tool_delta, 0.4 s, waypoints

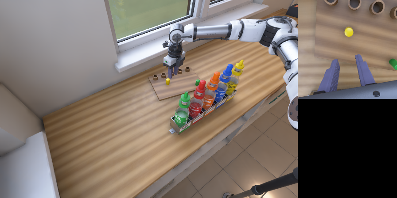R 106 540 634, 0 100 -1, 74 1 67, 32. Base. Camera 661, -3 76 65, 100 4 0

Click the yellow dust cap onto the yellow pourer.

R537514526500502500500 B500500500
